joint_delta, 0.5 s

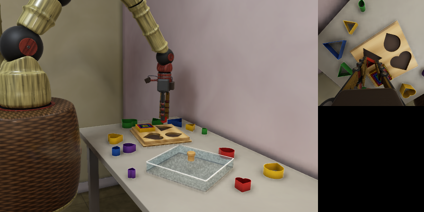R joints -11 33 28 81 0 37 51, 649 117 86, 0 0 -100, -66 -75 0, 26. Torso joints 332. Base. Camera -90 -1054 446, 51 83 -22, 86 -52 2

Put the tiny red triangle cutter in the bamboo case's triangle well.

R501501502500502495497497 B500500500
